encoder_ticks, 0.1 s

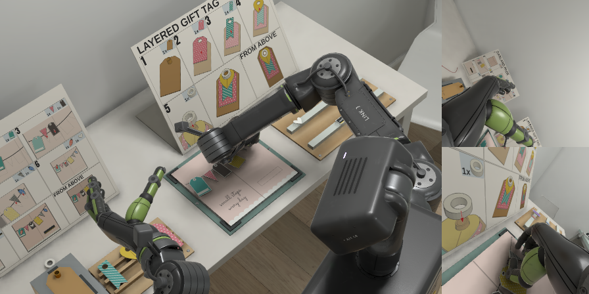R joints 94 38 -116 92 -122 104 -36, 519 -340 9, 10 -21 -97, 6 -97 22, 9, tips 17 29 106, 18 63 108, 6 43 73, -10 40 64, -21 39 58. L joints 75 43 -19 138 56 -92 149, 417 130 456, 52 -86 5, -83 -48 27, 96, tips 15 12 123, 21 -106 124, 4 -106 125, -13 -107 122, -28 -104 102. Torso joints 331. Base. Camera -157 639 1389, 39 -52 -76, -84 -55 -5
3118,2482,728,3100,663,3227,1639,9,17,29,106,18,63,108,6,43,73,-10,40,64,-21,39,58,2903,2539,1837,3617,2681,1006,3740,96,15,12,123,21,-106,124,4,-106,125,-13,-107,122,-28,-104,102,331,0,0,2048

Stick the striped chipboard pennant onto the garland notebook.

3116,2478,729,3100,665,3229,1643,4,17,33,106,18,58,108,6,43,75,-10,40,66,-21,39,59,2904,2539,1837,3617,2681,1006,3740,96,15,12,123,21,-106,124,4,-106,125,-13,-107,122,-28,-104,102,331,0,0,2048
